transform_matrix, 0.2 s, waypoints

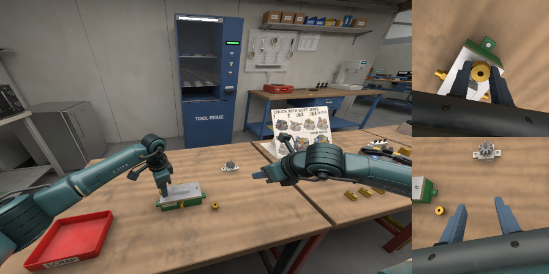R 436 -286 170, 65 15 -74, 22 -98 0, 44. L 523 64 72, -1 -1 -100, 94 33 -1, 28. Base. Camera 118 -19 506, 87 -19 -46, -21 -98 0
right matrix: 0.724 0.219 0.655 0.436 0.159 -0.976 0.150 -0.286 0.672 -0.005 -0.741 0.170; gripper: 0.044
left matrix: -0.332 0.943 -0.005 0.523 0.943 0.332 -0.008 0.064 -0.006 -0.007 -1.000 0.072; gripper: 0.028
base: 0.000 0.000 0.000

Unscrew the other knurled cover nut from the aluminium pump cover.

right matrix: 0.724 0.219 0.654 0.436 0.159 -0.976 0.150 -0.287 0.671 -0.005 -0.741 0.170
left matrix: -0.319 0.948 -0.014 0.523 0.948 0.319 -0.006 0.064 -0.001 -0.015 -1.000 0.072; gripper: 0.000
